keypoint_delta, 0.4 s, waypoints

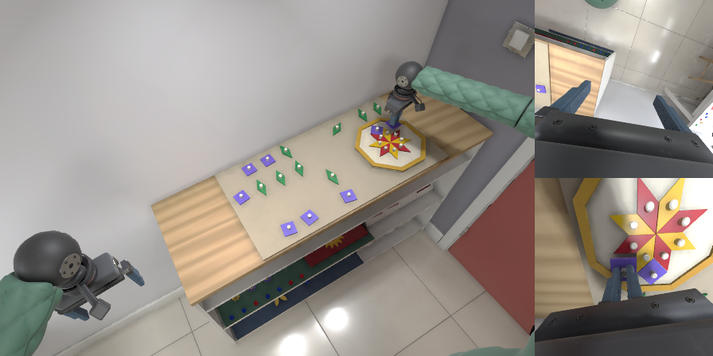R 412 928 895, 0 100 -1, -77 0 -63, 11. L -375 666 187, 0 100 0, -83 0 -55, 110. Base. Camera 990, -6 82 57, 100 8 0

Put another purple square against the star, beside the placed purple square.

R498500499492499493509499507 L500500499500499501500499501 B500500500
